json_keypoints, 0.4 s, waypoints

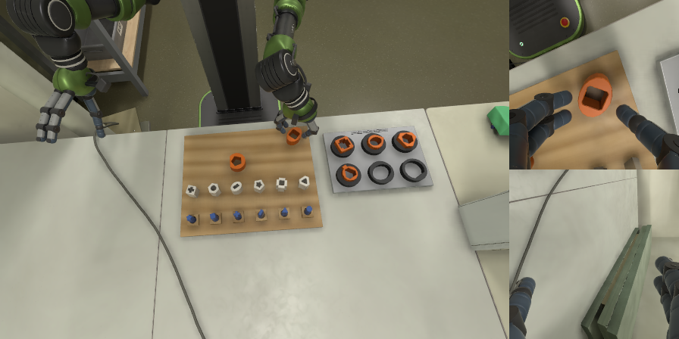R 460 -317 255, 82 -21 -53, 51 -13 85, 126, tips 0 -75 146, 12 74 147, -12 74 147. L 398 208 65, -2 -2 -100, 47 88 -3, 48, tips 0 33 146, 12 -32 147, -12 -32 146. Base. Camera 771 99 742, -36 -3 -93, 7 100 -6
{"right": {"points": [361.0, -291.7, 318.3, 422.7, -307.1, 193.0, 497.0, -326.6, 317.3], "thumb": [0.0, -74.9, 145.6], "index": [11.5, 73.7, 146.7], "middle": [-11.5, 73.7, 146.7]}, "left": {"points": [399.9, 210.1, 185.3, 413.9, 237.4, 64.5, 381.9, 177.7, 66.2], "thumb": [0.0, 33.0, 145.6], "index": [11.5, -32.0, 146.6], "middle": [-11.5, -31.8, 146.3]}, "base": [0.0, 0.0, 0.000]}

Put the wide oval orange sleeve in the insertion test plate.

{"right": {"points": [360.9, -291.5, 318.4, 422.5, -306.9, 193.1, 496.9, -326.4, 317.3], "index": [11.5, 73.6, 146.8], "middle": [-11.5, 73.6, 146.8]}, "left": {"points": [399.0, 211.4, 159.6, 414.1, 238.0, 38.7, 381.5, 178.7, 40.6], "thumb": [0.0, 32.9, 145.7], "index": [11.5, -31.9, 146.6], "middle": [-11.5, -31.9, 146.3]}}
